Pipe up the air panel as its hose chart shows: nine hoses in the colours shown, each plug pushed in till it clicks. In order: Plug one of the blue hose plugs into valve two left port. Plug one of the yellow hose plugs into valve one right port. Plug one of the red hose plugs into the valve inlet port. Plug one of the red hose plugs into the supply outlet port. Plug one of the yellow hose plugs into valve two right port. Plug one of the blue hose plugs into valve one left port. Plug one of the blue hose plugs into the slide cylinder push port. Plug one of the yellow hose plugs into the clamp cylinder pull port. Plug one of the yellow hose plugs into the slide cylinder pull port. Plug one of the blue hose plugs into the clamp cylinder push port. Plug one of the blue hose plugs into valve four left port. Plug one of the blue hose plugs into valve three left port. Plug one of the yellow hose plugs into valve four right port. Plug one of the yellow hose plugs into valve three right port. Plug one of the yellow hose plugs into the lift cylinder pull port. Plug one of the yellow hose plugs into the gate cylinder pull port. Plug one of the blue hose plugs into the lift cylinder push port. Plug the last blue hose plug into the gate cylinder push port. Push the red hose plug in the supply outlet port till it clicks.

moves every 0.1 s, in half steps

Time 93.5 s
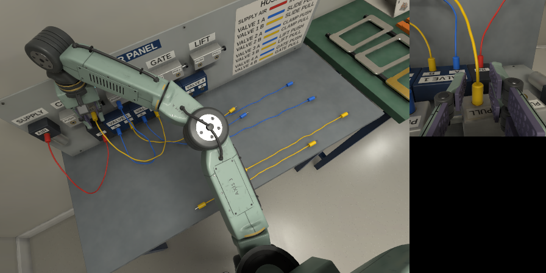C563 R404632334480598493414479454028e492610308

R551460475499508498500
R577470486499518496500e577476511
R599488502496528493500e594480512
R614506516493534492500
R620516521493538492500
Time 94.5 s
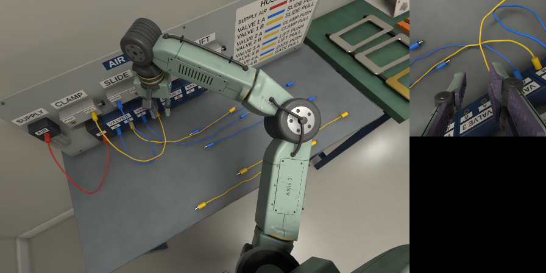C563 R458637342489599498401490511028e540607310

R612548542497540490500e581516483
R605552546499540492500e570514482
R601554548499540492500e563514480
R600558550499540492500e555516482
R597560553499540492500e550518484
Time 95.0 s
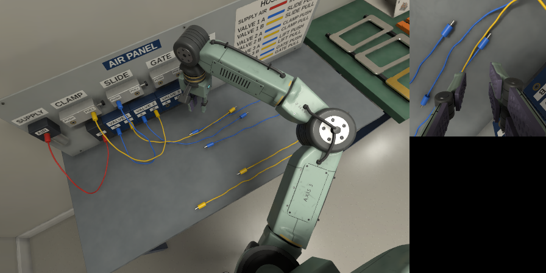C563 R485651354496600499411496546028e559611305

R596562558501542491500e544522486
R592564559502540493500e538524488
R587566554502538493500e531526492
R579562550504536492500e525522494
R559546540505528494500e517514495
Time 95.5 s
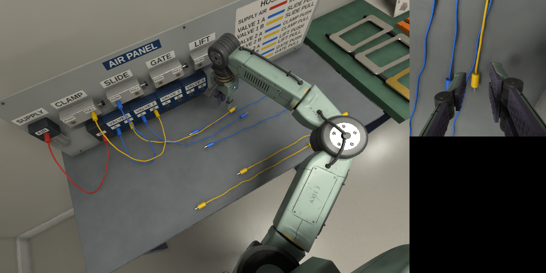C563 R508668369502600501432500574028e568618303

R535528524503518497500
R517514514
hold
hold
hold
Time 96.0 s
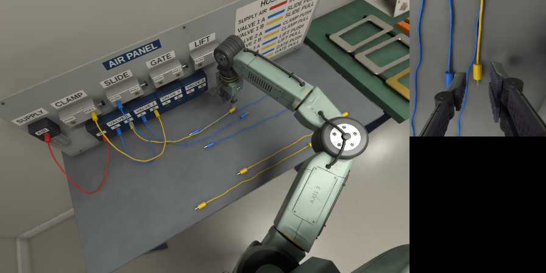C563 R511671371503600502437500577028e569619303

hold
R500514500
R502530499
R502550499
R501558502
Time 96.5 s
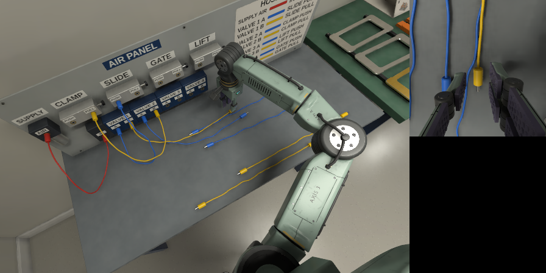C563 R511678371503600502436500577028e570622303

R500556500e506522505
R500544500
R500526500
R500516500
hold
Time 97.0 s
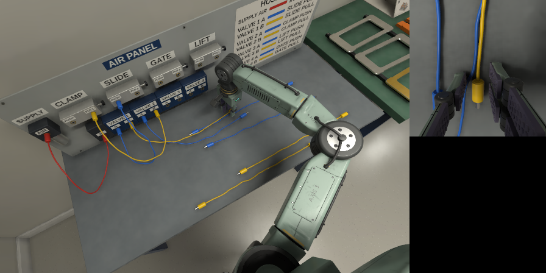C563 R511687371503600502436500577028e571626304

R500502500
R500500500500500500472
hold
hold
hold
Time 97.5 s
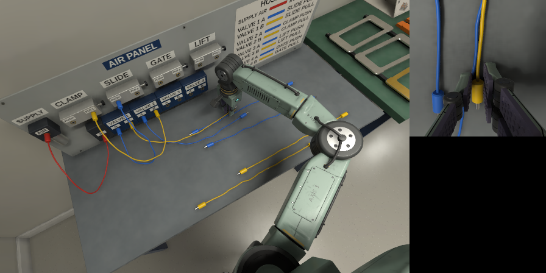C563 R511687371503600502436500577013e571627304

hold
hold
hold
hold
hold
hold
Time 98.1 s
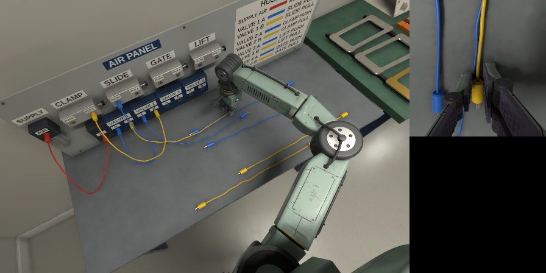C563 R511687371503600502436500577013e571627304

R500490500
R497478499500498500500
R487458492499490503500
R474440483499480503500e491472497
R457424472497468505500e485466499
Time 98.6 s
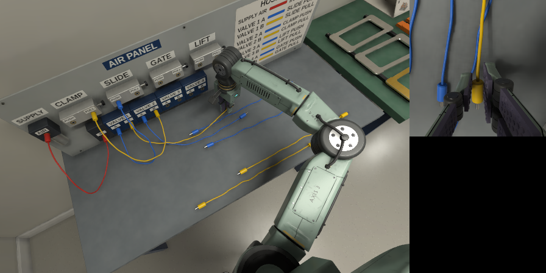C563 R508677369501600502429499571013e571623304

R442414464498458507500e483468499
R434412458496452508500e478472503
R432418459496452508500e471474507
R428420458499450509500e468478510
R423422457499450509500e462478512
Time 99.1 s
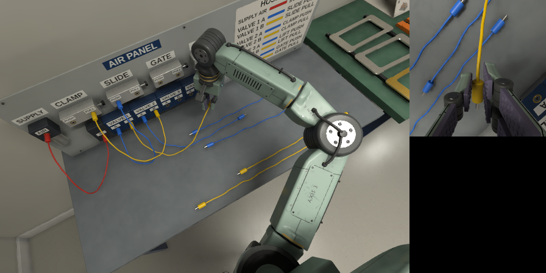C563 R490654358494600499406494534013e564616304

R420426458499450509500e456478514
R418430459501452508500
R414434460503452510500
R410442462503452510500
R404448463504452511500e435488519
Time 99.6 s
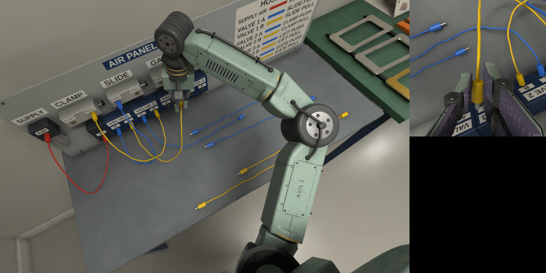C563 R467637347486599496401486490013e551611309

R398454463504450511500e428488517
R400466469504454511500e428492517
R404480476505460509500e428502517
R425496495504472507500e441506513
R445508513502482506500e456508508
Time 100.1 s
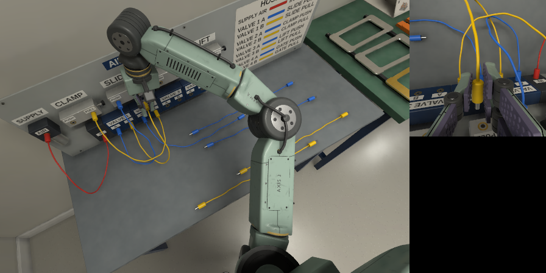C563 R444631342481598494412480456013e532610313

R465516530501492504500
R477520534
R486516530
R491510518
R497504509
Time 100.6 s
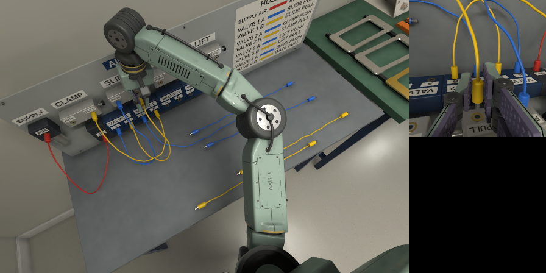C563 R439635348480598493414479454013e525612314

hold
hold
hold
hold
hold
R495500506500498500500
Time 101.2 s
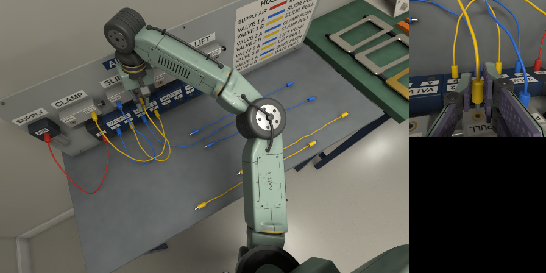C563 R439635349480598494414479454013e524612315

R493500511
R494500513
R495500512
R495500510
R493500511
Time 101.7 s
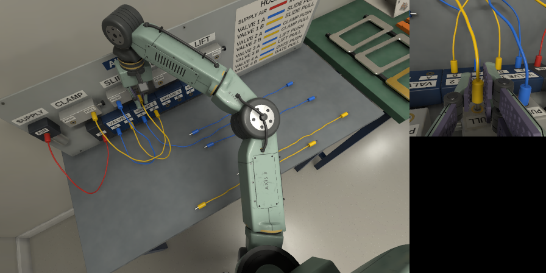C563 R437635352480598493414479453013e521612315

R492500513
R491500518
R490500520
R490500520
hold
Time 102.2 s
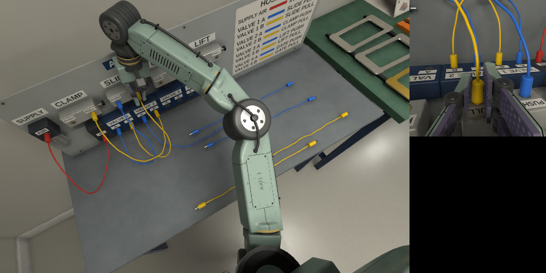C563 R436635355481598492414480453013e516613315

R495500510503500503500
R499500503
R501500497
R501500496
hold
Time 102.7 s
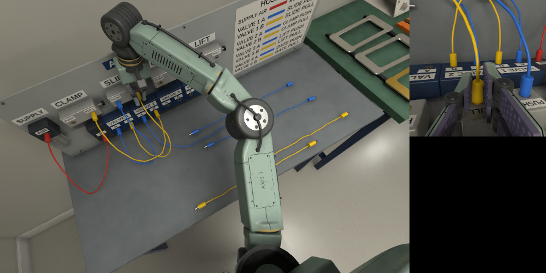C563 R436635355480598494414479453013e518613315

hold
R501498497499500498515
hold
hold
hold
hold
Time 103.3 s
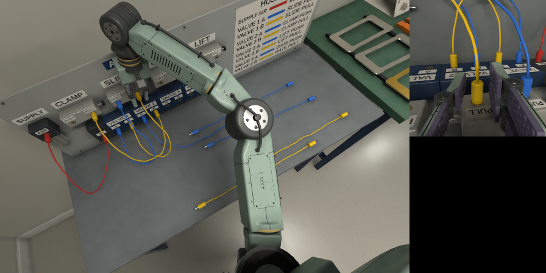C563 R436635354480598494414480453028e518613315

hold
R501500497
R506492494
R513480488e518486492
R529466478498504501500e530478490
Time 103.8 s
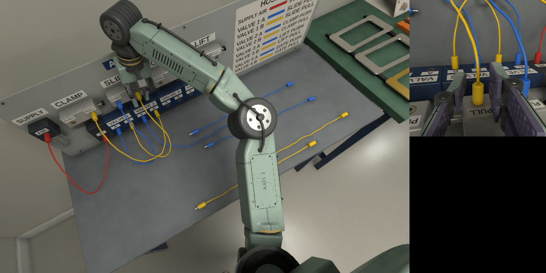C563 R438632352480598494414480454028e519611314

R547460475497510499500
R574472483496524495500
R595496495495538491500
R609516505493548490500e591496483
R613530512493552490500e594498478
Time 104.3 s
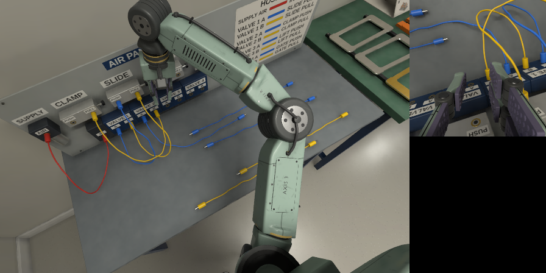C563 R460630350484599496403484482028e537608311

R616542515494556487500e595502474
R612548515494554489500e584508475
R609556518496556489500e578512475
R605560519496556489500e573512472
R603568520496556489500e568512470
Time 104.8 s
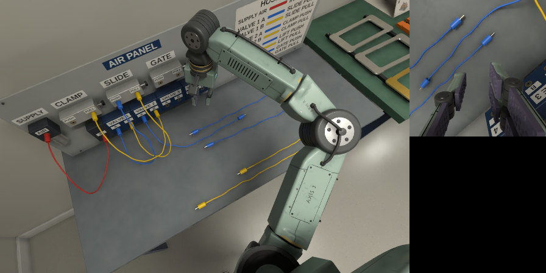C563 R489644355492600498406493533028e560610304

R597570520499554490500e562514470
R595574522501556489500e556518472
R593576523501558491500e552518471
R586578521501554491500e546518473
R578574519502550493500e539518477
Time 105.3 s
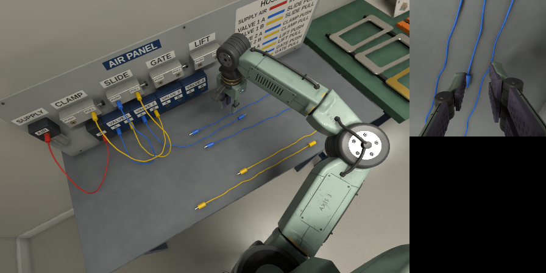C563 R513664361500600501433500574028e574615297

R559558515503538495500
R539538511503524495500
R516516503501510497500
hold
hold
R500498500
